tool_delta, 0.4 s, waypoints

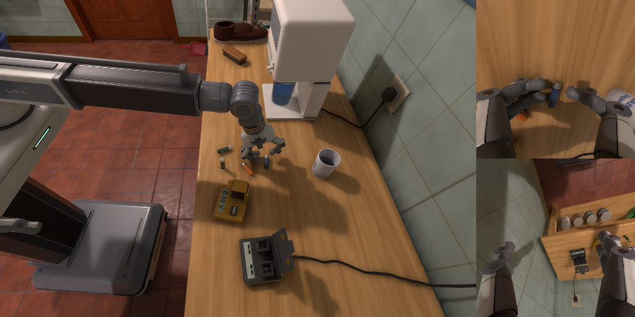R -298 301 17, 23 97 -7, 15 3 99, 126, tips 0 -75 146, 12 74 147, -12 74 147. L 98 572 395, 31 95 3, 95 -31 9, 28, tips 0 23 129, 12 -22 130, -12 -22 130. Camera 589, 2 83 56, 100 -2 0

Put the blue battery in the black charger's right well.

R500500500500500500500 L493502513499500499493t500496501i500504501m500504501
